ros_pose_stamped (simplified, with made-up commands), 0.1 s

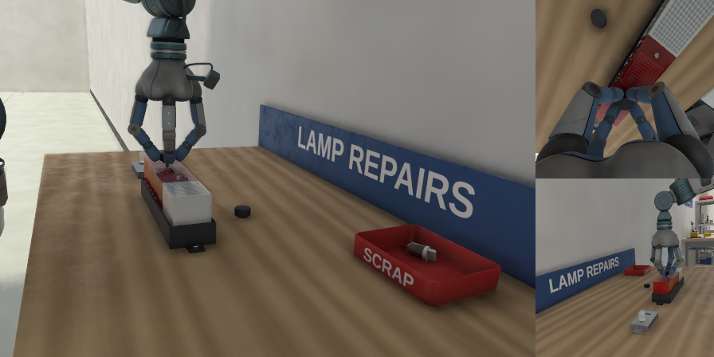R 464 -25 954, 0 0 -100, -99 17 0, 20, tips 0 -16 156, 16 0 156, 0 24 156, -23 0 156. Base. Camera 340 -815 1130, 36 90 -27, 93 -36 5
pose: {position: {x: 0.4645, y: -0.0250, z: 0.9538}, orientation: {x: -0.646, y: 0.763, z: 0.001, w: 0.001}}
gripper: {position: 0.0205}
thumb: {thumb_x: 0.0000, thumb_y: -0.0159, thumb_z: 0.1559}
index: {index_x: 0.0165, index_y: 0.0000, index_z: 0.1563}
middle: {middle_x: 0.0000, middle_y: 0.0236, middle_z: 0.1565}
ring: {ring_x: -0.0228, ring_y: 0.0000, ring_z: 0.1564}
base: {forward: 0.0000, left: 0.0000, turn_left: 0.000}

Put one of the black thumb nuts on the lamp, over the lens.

pose: {position: {x: 0.4631, y: -0.0259, z: 0.9500}, orientation: {x: -0.540, y: 0.842, z: 0.001, w: 0.001}}
gripper: {position: 0.0055}
thumb: {thumb_x: 0.0000, thumb_y: -0.0004, thumb_z: 0.1475}
index: {index_x: -0.0086, index_y: 0.0010, index_z: 0.1413}
middle: {middle_x: 0.0000, middle_y: -0.0044, middle_z: 0.1405}
ring: {ring_x: 0.0052, ring_y: 0.0010, ring_z: 0.1405}
base: {forward: 0.0001, left: 0.0000, turn_left: 0.000}
